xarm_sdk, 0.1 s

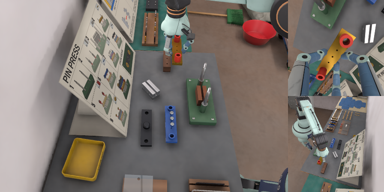R 520 -260 121, -6 -2 -100, 93 35 -6, 34, tips 0 -33 148, 15 13 145, -18 12 145. Base. Camera 356 408 689, 25 -58 -78, -92 -39 0
arm.set_servo_cartesian([520.2, -259.9, 121.0, -176.7, -0.2, 110.6])
arm.set_gripper_position(203)
arm.move_thumb(0.0, -33.4, 147.6)
arm.move_index(15.2, 13.0, 144.5)
arm.move_middle(-17.9, 12.2, 145.2)
base.move(0.0, 0.0, 0.0)

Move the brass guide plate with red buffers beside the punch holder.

arm.set_servo_cartesian([552.1, -284.2, 97.0, -177.0, 0.3, 110.6])
arm.set_gripper_position(115)
arm.move_thumb(0.0, -12.2, 140.1)
arm.move_index(14.6, -0.3, 141.4)
arm.move_middle(-17.0, -2.0, 141.8)
